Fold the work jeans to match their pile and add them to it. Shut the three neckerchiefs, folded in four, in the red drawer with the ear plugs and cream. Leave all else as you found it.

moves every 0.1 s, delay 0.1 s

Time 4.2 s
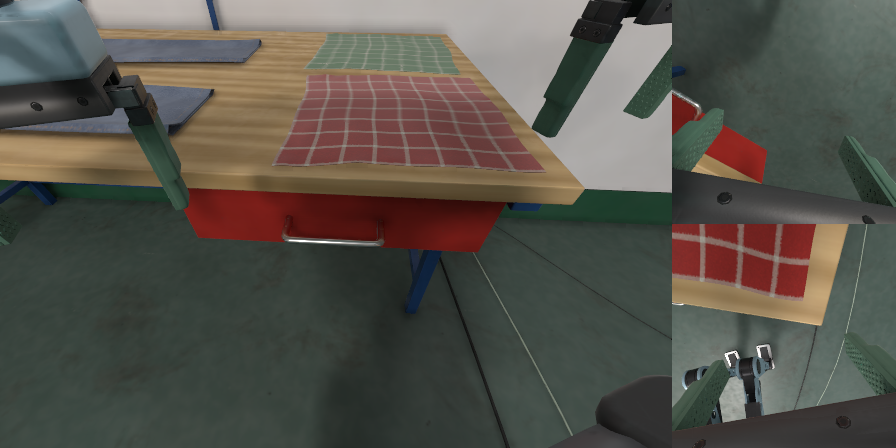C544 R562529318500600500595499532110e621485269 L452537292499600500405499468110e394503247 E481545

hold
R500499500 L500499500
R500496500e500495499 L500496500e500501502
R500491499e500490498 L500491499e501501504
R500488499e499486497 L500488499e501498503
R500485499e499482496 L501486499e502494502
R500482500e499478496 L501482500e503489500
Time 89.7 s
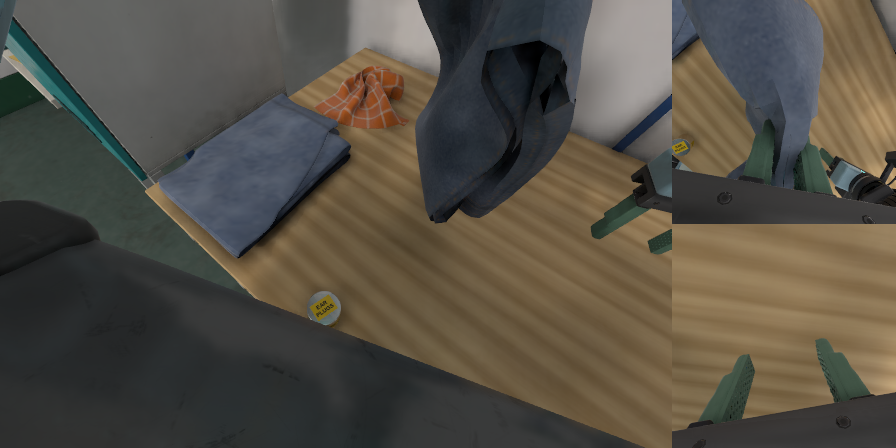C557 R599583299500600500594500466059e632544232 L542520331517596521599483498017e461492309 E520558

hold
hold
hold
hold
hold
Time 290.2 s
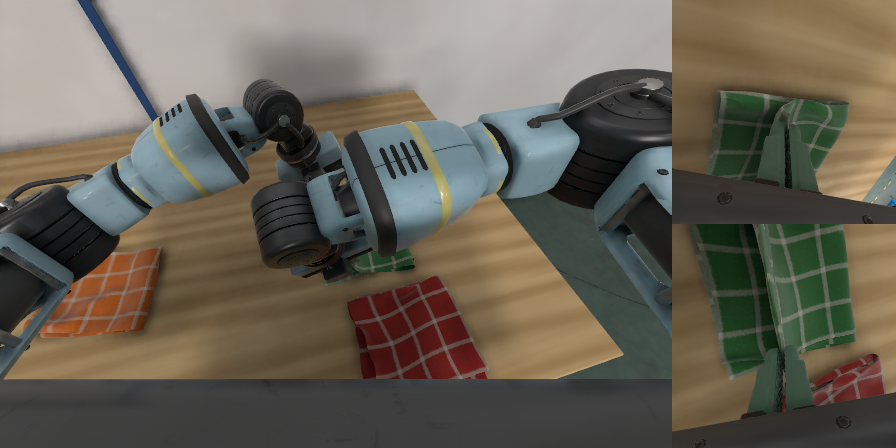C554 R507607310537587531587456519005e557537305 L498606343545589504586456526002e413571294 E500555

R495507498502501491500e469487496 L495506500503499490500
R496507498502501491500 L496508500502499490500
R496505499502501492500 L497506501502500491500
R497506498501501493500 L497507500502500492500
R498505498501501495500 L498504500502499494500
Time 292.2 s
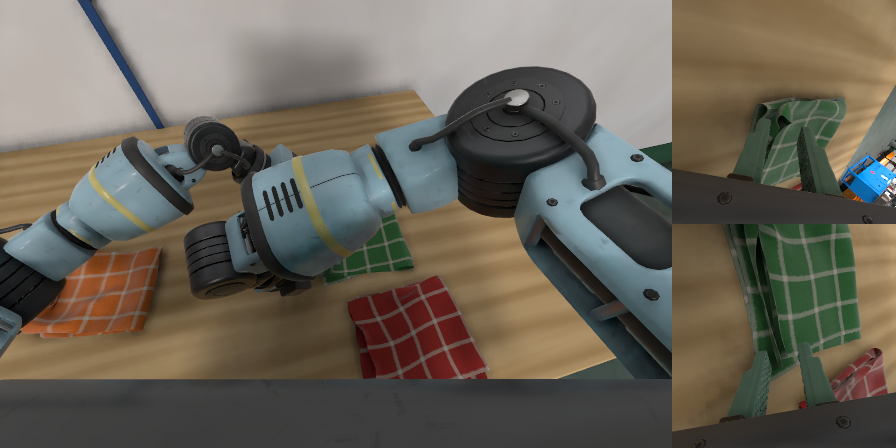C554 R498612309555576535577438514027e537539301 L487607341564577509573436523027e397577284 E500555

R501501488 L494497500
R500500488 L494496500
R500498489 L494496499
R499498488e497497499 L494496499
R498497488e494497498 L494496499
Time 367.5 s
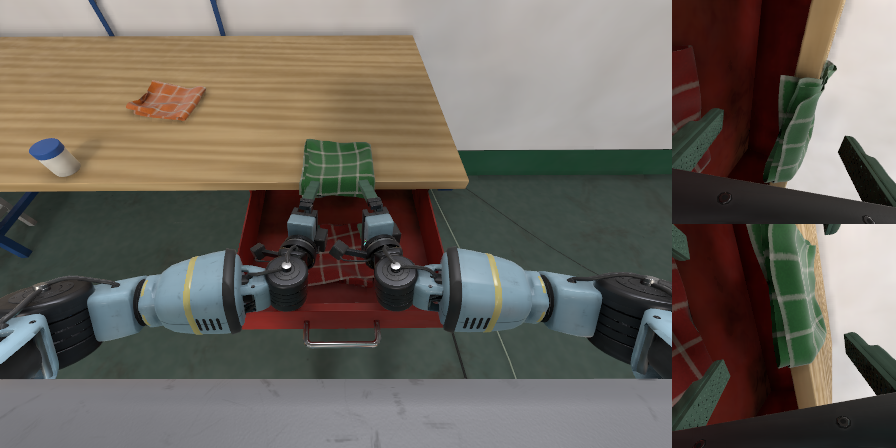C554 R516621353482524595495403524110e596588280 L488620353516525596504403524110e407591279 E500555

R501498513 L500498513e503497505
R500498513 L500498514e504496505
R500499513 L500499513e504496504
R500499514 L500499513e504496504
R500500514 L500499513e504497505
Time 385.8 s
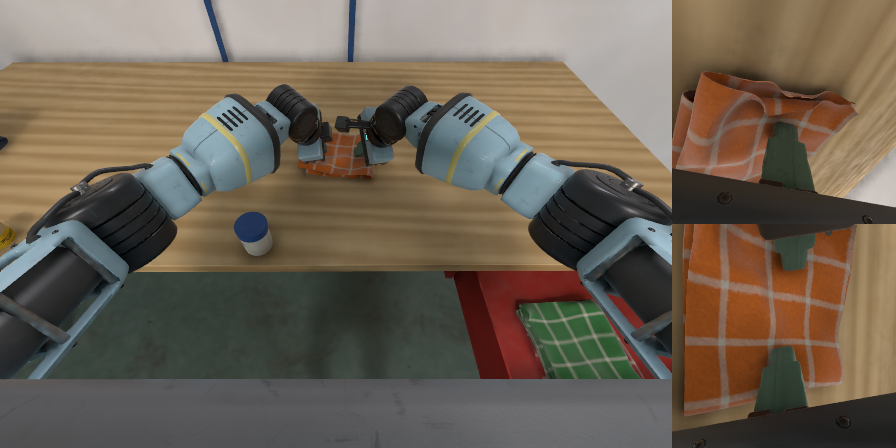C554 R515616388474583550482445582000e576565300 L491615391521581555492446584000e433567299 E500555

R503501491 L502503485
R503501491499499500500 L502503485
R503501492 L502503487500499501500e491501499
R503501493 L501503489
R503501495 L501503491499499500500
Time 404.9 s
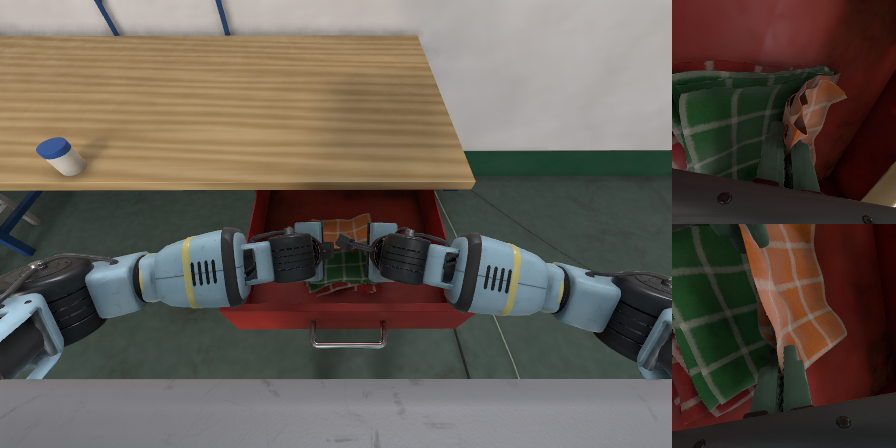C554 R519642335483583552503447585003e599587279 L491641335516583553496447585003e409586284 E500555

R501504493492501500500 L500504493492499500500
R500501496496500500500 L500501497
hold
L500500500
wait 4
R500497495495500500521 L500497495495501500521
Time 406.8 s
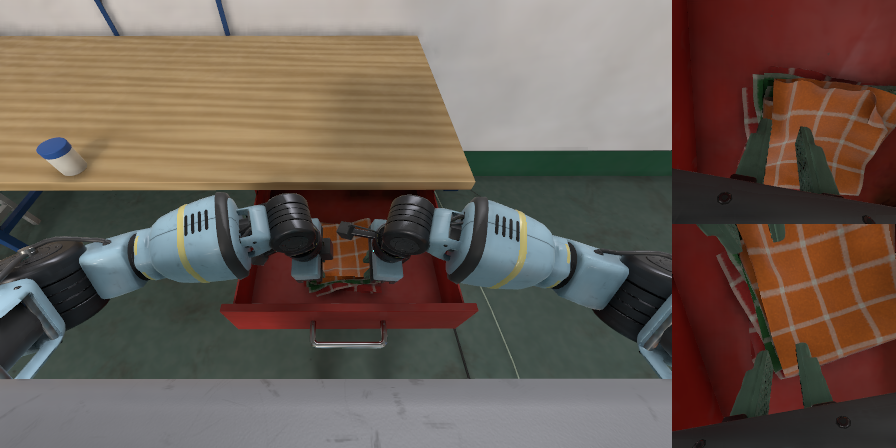C554 R519639321482598510501490599024e598582284 L491638321517598511499489599024e410582287 E500555

R500484498496499499500 L500484498496500500500
R500482500 L500482499498500500500
R500482501499500500500 L500482501498500500500
R501483500498500500500 L500482500
R501484500 L500484500
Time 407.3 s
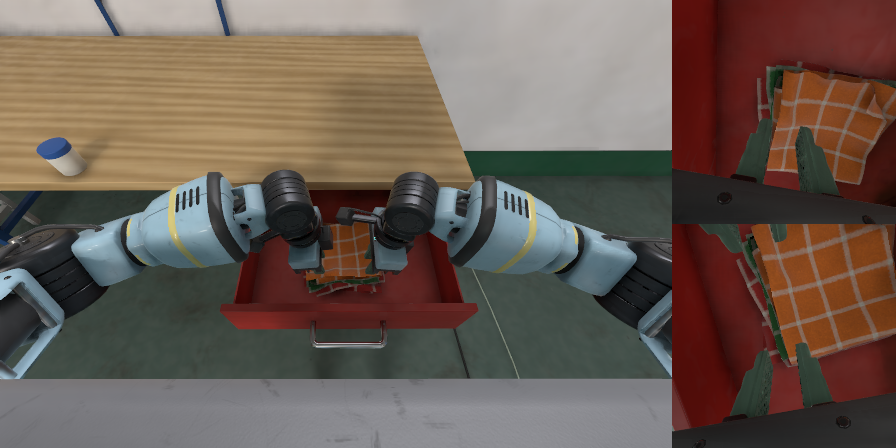C554 R519630320483598504500496600024e598578287 L491629320518598504499496600024e410578290 E500555

R500490500 L500490500
hold
hold
hold
R501495500 L500503504503499501476e500497502
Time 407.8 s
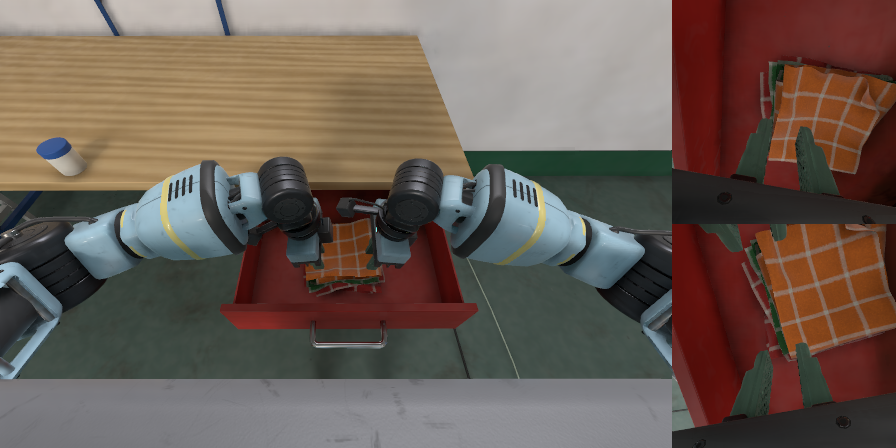C554 R519627320483598503500497600024e598577287 L491625320518598504499496600024e410577290 E500555

R502489500500500499500 L500506508507498502500
R504483500501500497500 L501509511512497503500
R507480500501500497500 L501512513515496503500
R510478500501500497500 L501513514516496503500
R512478501501500497500 L500514514515496503500
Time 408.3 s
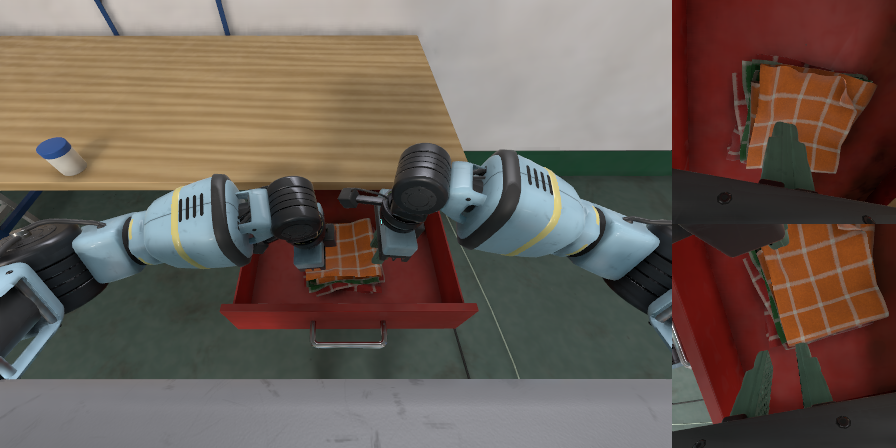C554 R522617320487599505500495600024e600572289 L491630326512596526494474596000e411578290 E500555

R514477501500500497500e508483503 L500515514515496504500
R517475501500500496500 L500516515514495504500
R522474503501500495500 L501517515513496503500
R526475505502501495500 L500519514511496503500
R528475507502501496500 L499519514510496503500
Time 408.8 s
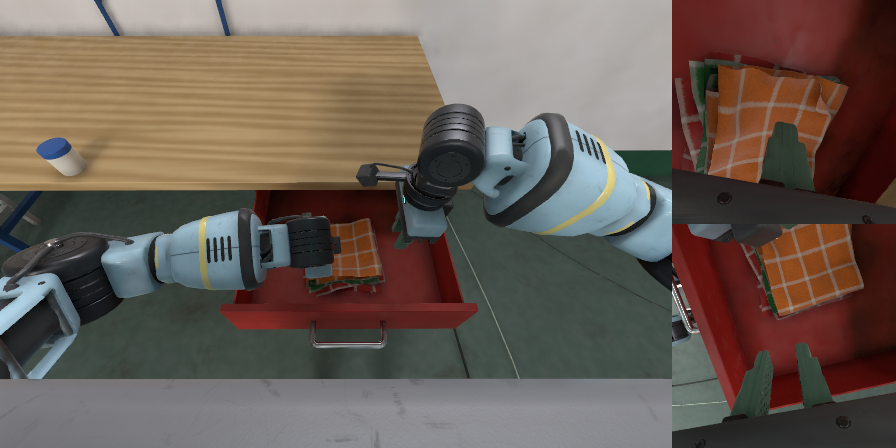C554 R533604322494600507500493600024e605563289 L491640334502587550489451586000e416583289 E500555

R528477508501500496500 L500517512509497503500
R524482507500500497500 L500514509506497502500
R518487506501500498500 L500510507505498501500
R513491504501500498500 L500508505504499501500
R510493503 L500506503502499501500
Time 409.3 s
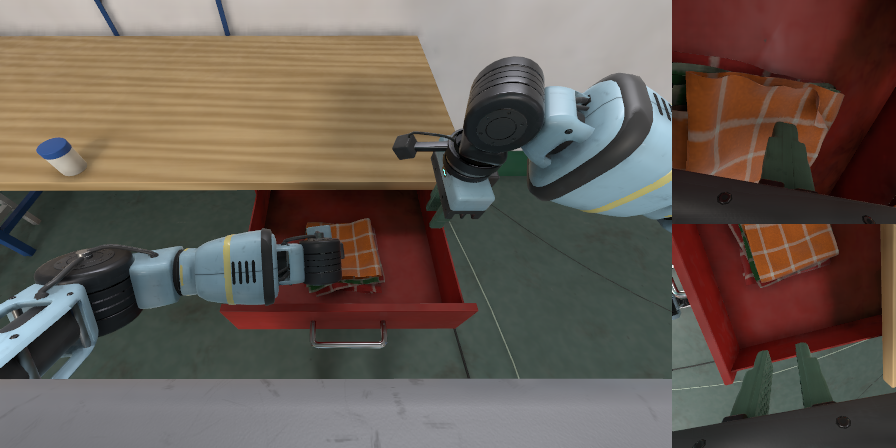C554 R544594325499600509500491600024e611558287 L491647339497580559487441579000e421587287 E500555

R506496502500500499500 L500503502
hold
L500500500501500500500
hold
hold
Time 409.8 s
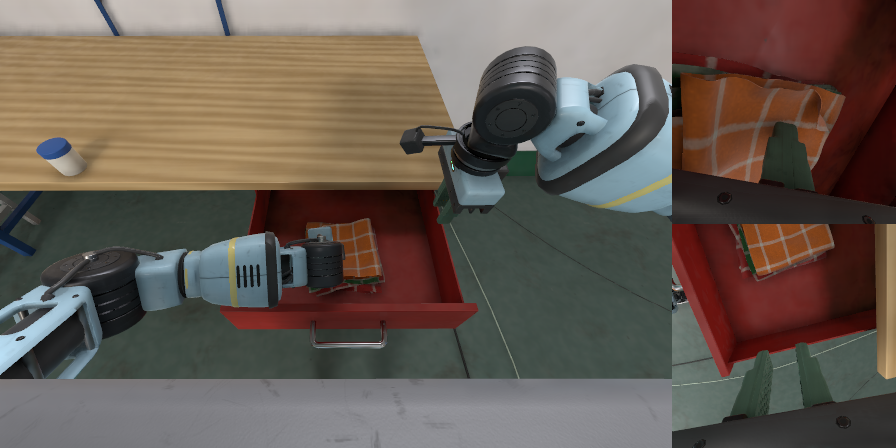C554 R546593325500600509499491600024e612557287 L491648340496580560487440579000e421588287 E500555

L497499505
L495498510
L494498513501500500500
L494498512
L494499512501500500500
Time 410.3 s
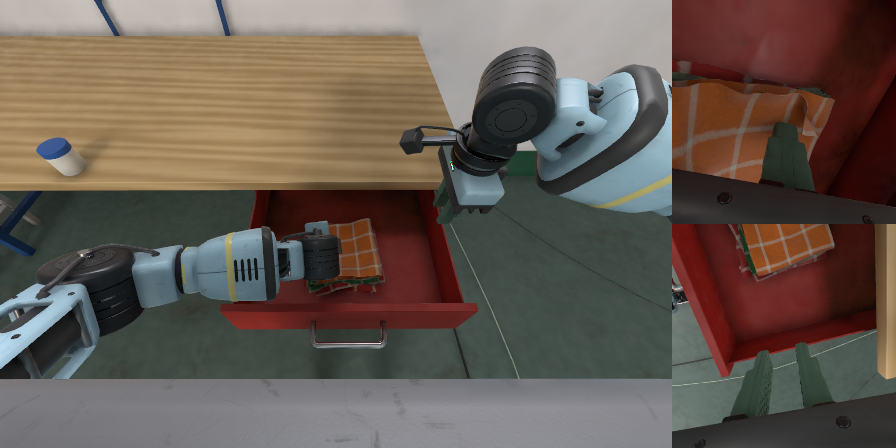C554 R546593325500600509499491600024e612557287 L489647344496579561487439578000e420586288 E500555

L495499512501500500500
L495499512501500500500e500495504
L496499513501500500500
L496499513
L496499512501500500500
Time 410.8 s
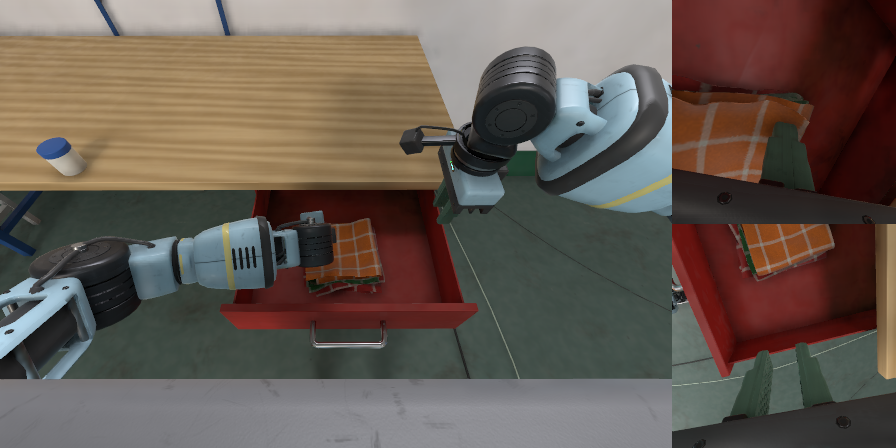C554 R545593325500600509499491600024e612557287 L486646351496578562487438577000e420584289 E500555

L495500512
L495500513501500500500
L496500512501500500500
L496500511501500501500
L497500507
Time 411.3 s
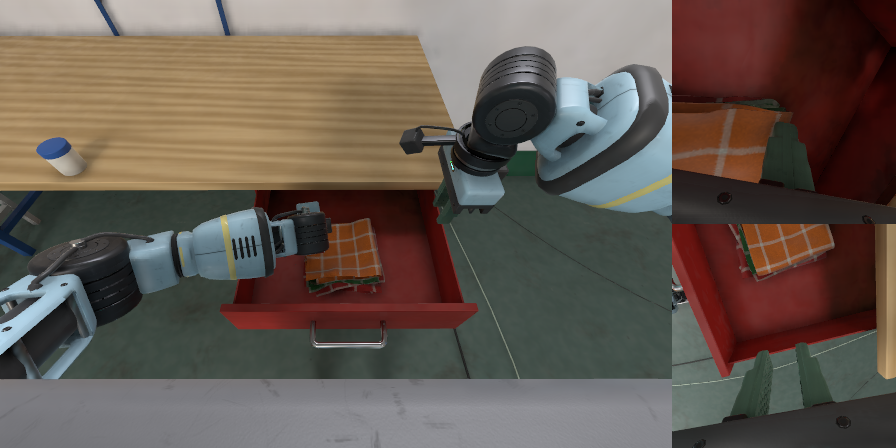C554 R545593325500600509499491600024e612557287 L484646358495577564487436576000e420583290 E500555

L499500503501500500500
L500500500
hold
hold
L500500500
L500497499499500500500
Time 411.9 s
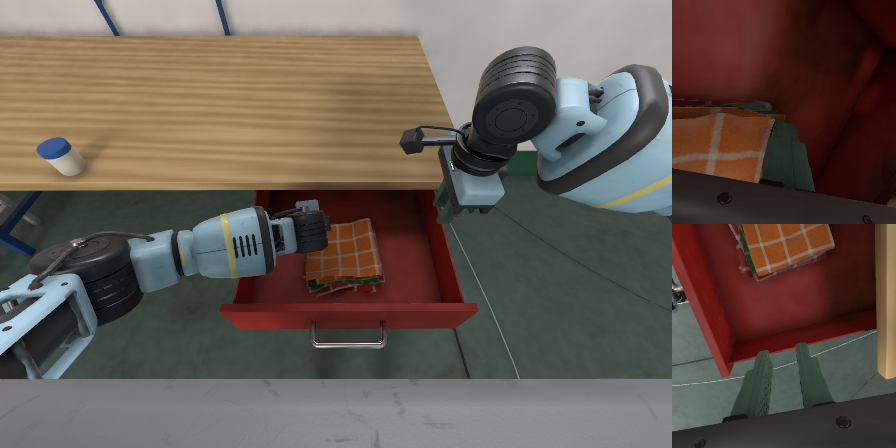C554 R545593325500600509499491600024e612557287 L483646359495576564487436575000e420583290 E500555

L499491499498501500500
L498487499498501499500
L498487498498501499500
L499490498498501500500
L500495499
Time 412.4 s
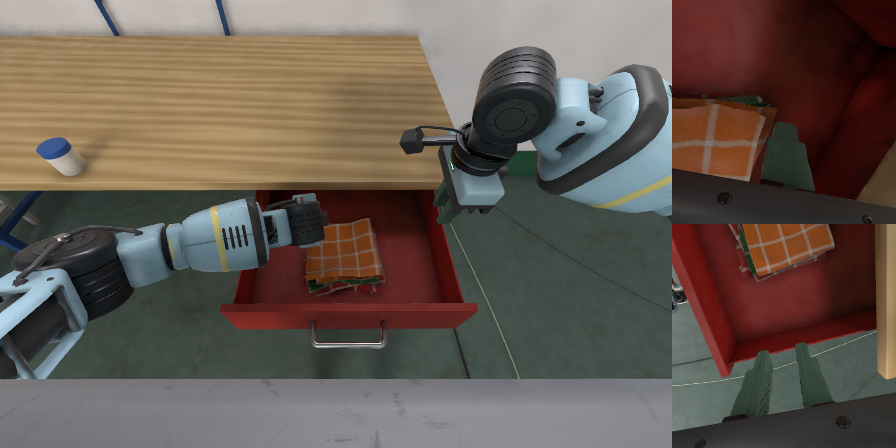C554 R546593325500600509499491600024e612557287 L483641358497579562488438578000e418581291 E500555

hold
hold
R503500501500500500540 L499492493497501500540e494493503
R505499502500500500540 L497483486494502500540e488488504
R507498504500500500540 L494475482492502500540e484485503
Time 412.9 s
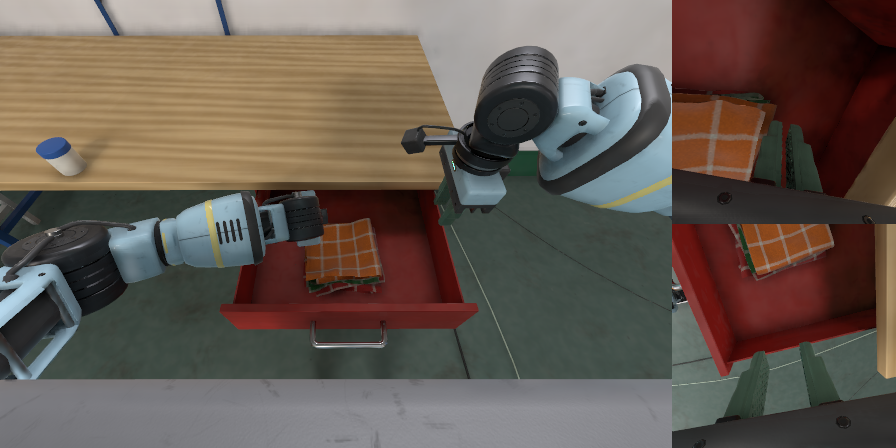C554 R547593326500600509500491600045e613557286 L482636354498581558490442581020e415578291 E500555

R509497505500500500540 L492469480491502500540
R510497505500500500531 L489466480490503500540
R510497505 L486466482490503500540
R510497506 L483466484489503501500
R509497506501500500500 L481467486489502501500
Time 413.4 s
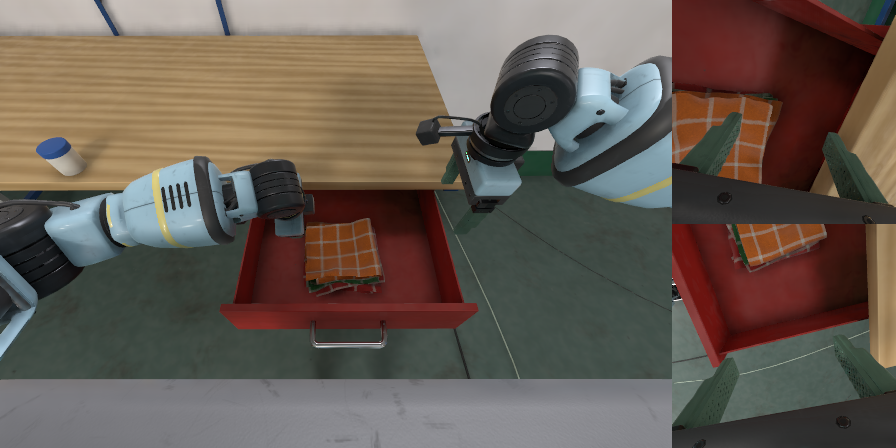C554 R552591328500600509499491600090e615555285 L476619344500590543494457590089e405568292 E500555

R509496506 L479467488490502501500
R509496506 L476468488491502501500e480478497
R509496506 L474470490491502501500
R508496507501500500500 L473472492490502501500
R509496507 L470473495490502500500
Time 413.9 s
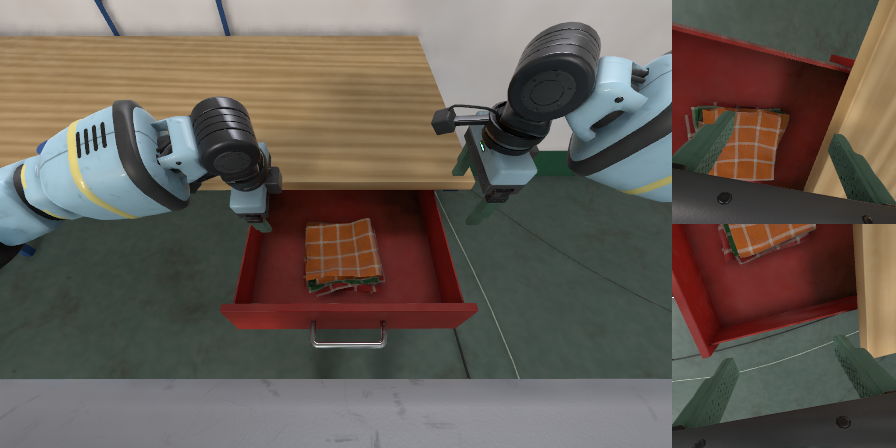C554 R557590332500600510499490600090e617554283 L463602338500596527498473596089e394558290 E500555

R510496507 L467475498491501500500
R510496507 L465479499493501500500
R509497507 L465482500494500500500
R508497506 L467486501495500500500
R506498506 L471490501496500501500
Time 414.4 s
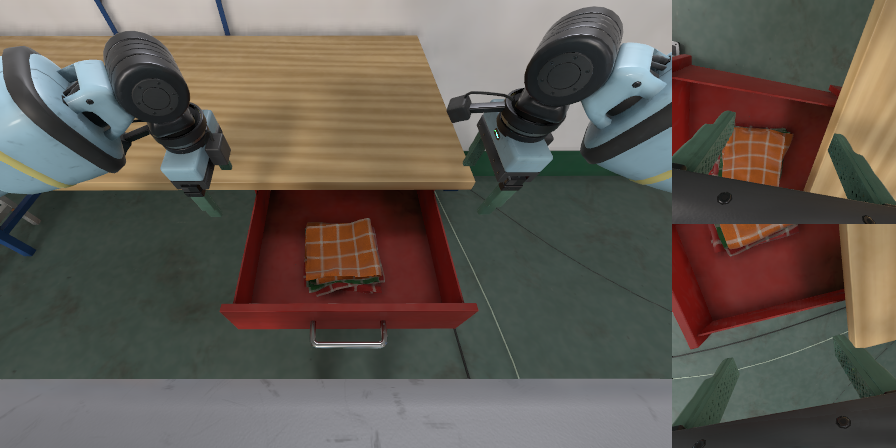C554 R562587336499599510499490599090e619553282 L444591337500599514500486599089e384552284 E500555

R504499504 L478494500497500501500
R503499503 L485497500498500500500
L492499501
hold
hold
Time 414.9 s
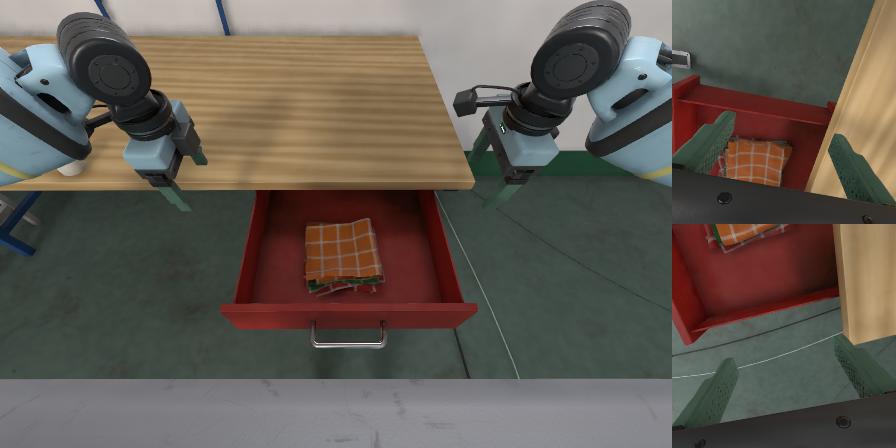C554 R563587337500599510499490599090e619552282 L437589338500599511500489599089e381550282 E500555

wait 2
B500502500
B501504500
B501506500
L499501500 B501507500
B501509500
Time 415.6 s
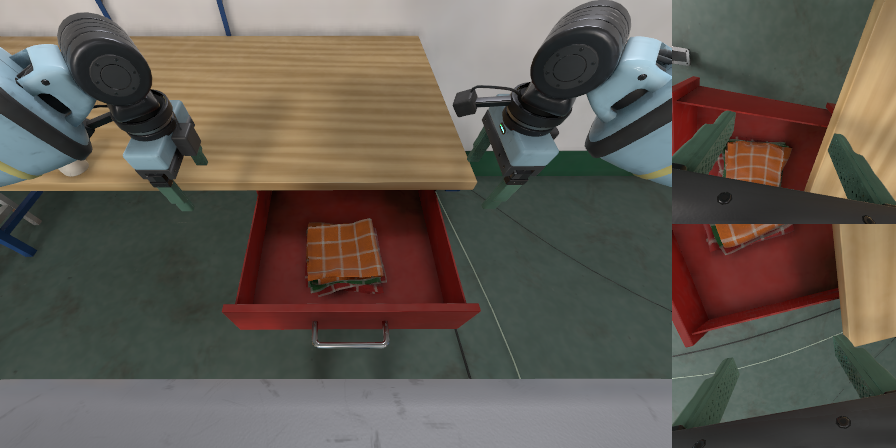C554 R563587337500599510499490599090e618552282 L437589337500599511500489599089e381550282 E500555

B502511500
B502512500
B502513500
B503515500
B503517500
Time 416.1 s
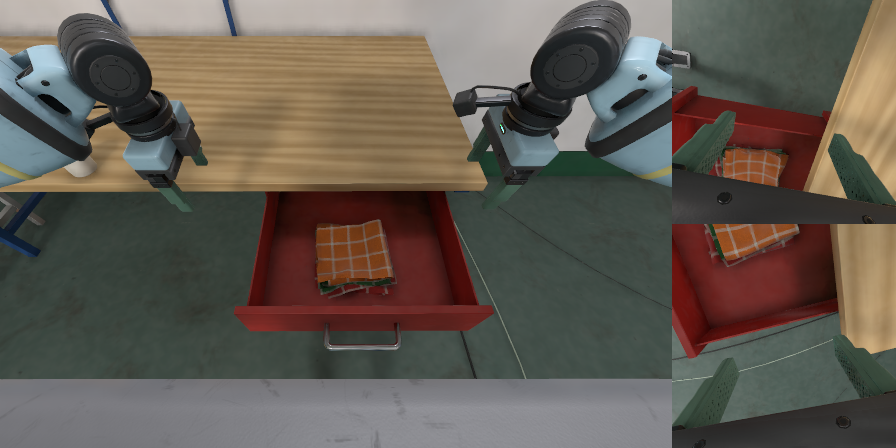C554 R563587337500599510499490599090e618552283 L437590337500599511500489599089e380550282 E500555

B503518500
R499500500 B503519500
B504520500
B504522500
B504524500
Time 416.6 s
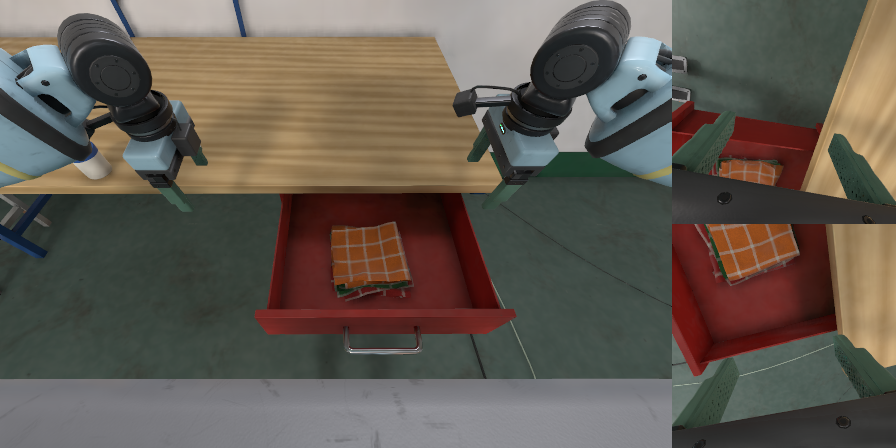C554 R563587337500599510499490599090e617553283 L437589337500599511500489599089e379551282 E500555

B504525500
B504526500
B505528500
B505529500
B505529500
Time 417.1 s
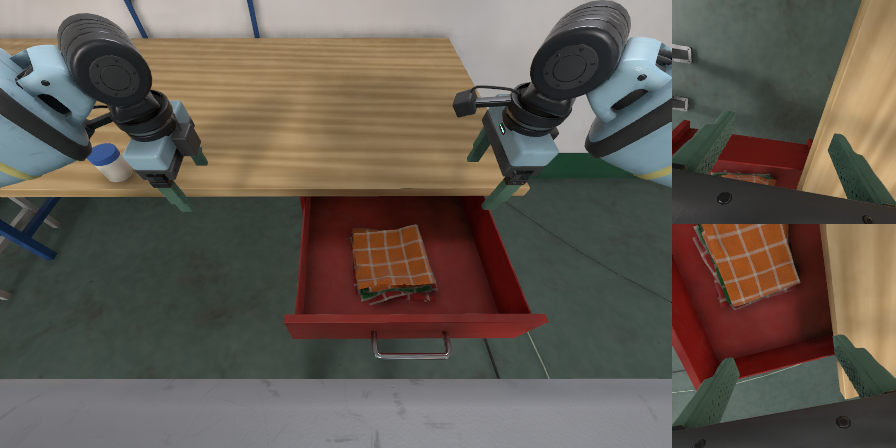C554 R563587337499599510499490599090e617553283 L437589337500599511500489599089e379551282 E500555

B505531500
B505532500
B506533500
B506534500
B506535500
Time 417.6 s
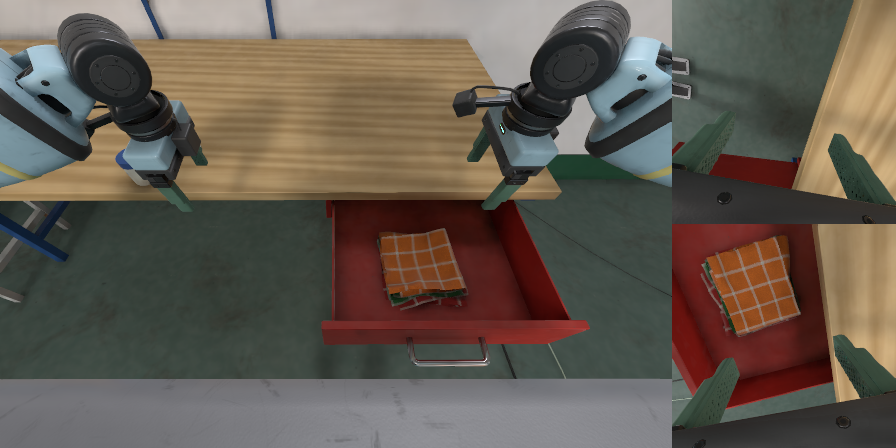C554 R563587337500599510499490599090e617553283 L437589337500599511500489599089e379551282 E500555

B506535500
B506536500
B506536500
B506537500
B507538500
